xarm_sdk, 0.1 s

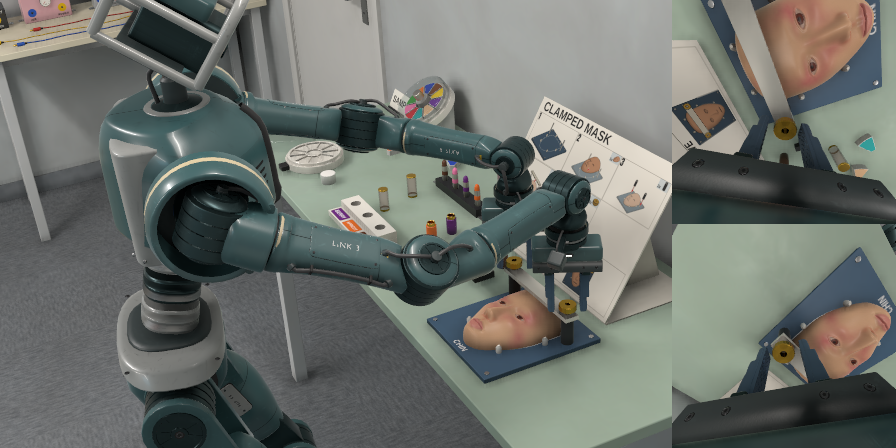R 608 -124 91, 1 -1 -100, -94 33 -1, 41. L 576 43 87, 0 1 -100, -93 36 0, 42. Base. Camera 65 -1430 1024, 11 87 -47, 98 -18 -11
right.set_servo_cartesian([607.6, -124.4, 91.4, -179.2, -0.1, -109.2])
right.set_gripper_position(318)
left.set_servo_cartesian([575.9, 42.6, 87.2, 180.0, 0.3, -111.2])
left.set_gripper_position(325)
base.move(0.0, 0.0, 0.0)

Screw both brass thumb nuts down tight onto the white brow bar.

right.set_servo_cartesian([608.4, -124.6, 91.5, -179.4, -0.6, -81.1])
right.set_gripper_position(347)
left.set_servo_cartesian([575.4, 43.2, 87.3, 180.2, 0.2, -83.1])
left.set_gripper_position(350)
base.move(-0.1, 0.1, 0.0)
